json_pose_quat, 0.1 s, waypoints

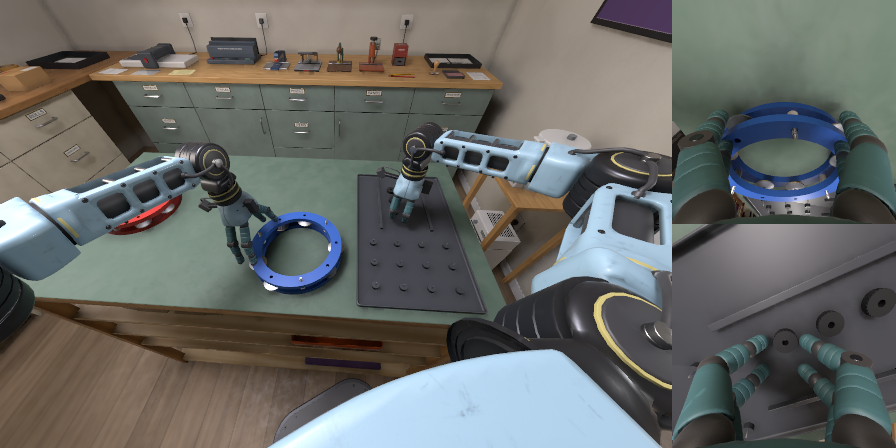R 449 -412 21, 0 0 -100, 61 -79 0, 31, tips 19 -24 131, 19 24 131, -19 24 131, -19 -24 131. L 518 -13 47, -12 -17 -98, 79 -61 0, 112, tips 19 66 131, 19 -66 131, -19 -67 131, -19 67 131. Base. Head -26 49. Camera 121 -36 497, 59 -29 -76, -44 -90 0
{"right": {"position": [0.449, -0.412, 0.021], "rotation": [0.000, 0.947, 0.322, 0.002], "gripper": 0.031, "thumb": [0.019, -0.024, 0.131], "index": [0.019, 0.024, 0.131], "middle": [-0.019, 0.024, 0.131], "ring": [-0.019, -0.024, 0.131]}, "left": {"position": [0.518, -0.013, 0.047], "rotation": [0.048, 0.892, 0.440, -0.093], "gripper": 0.112, "thumb": [0.019, 0.066, 0.131], "index": [0.019, -0.066, 0.131], "middle": [-0.019, -0.067, 0.131], "ring": [-0.019, 0.067, 0.131]}, "base": [0.000, 0.000, 0.000], "head": [-0.460, 0.856]}

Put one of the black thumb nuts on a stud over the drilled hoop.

{"right": {"position": [0.450, -0.412, 0.020], "rotation": [0.004, 0.947, 0.322, 0.002], "gripper": 0.032}, "left": {"position": [0.518, -0.014, 0.038], "rotation": [0.044, 0.892, 0.441, -0.089], "middle": [-0.019, -0.063, 0.133], "ring": [-0.019, 0.062, 0.133]}, "head": [-0.448, 0.851]}
